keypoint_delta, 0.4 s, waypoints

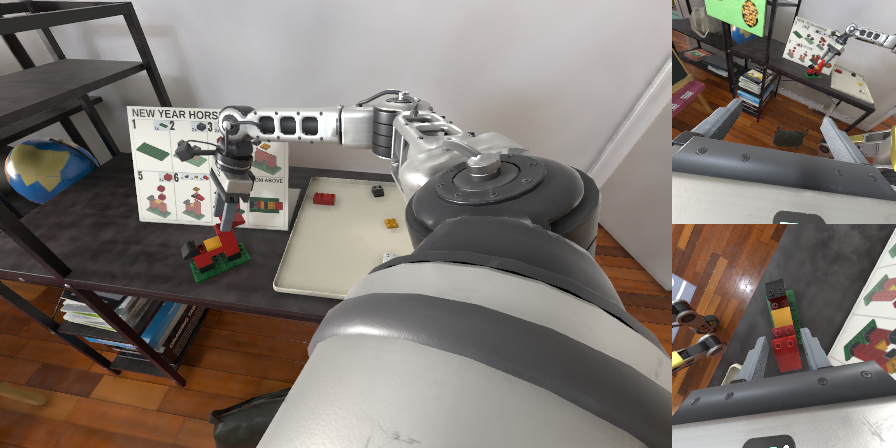R -246 398 451, -35 91 -22, -53 1 84, 46. L -436 247 -303, -9 34 94, 99 -4 11, 110. Base. Head -62 43. Camera 523, 0 68 74, 100 0 0

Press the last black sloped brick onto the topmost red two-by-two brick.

R527456510486500508500499515 L500500500 B500500500
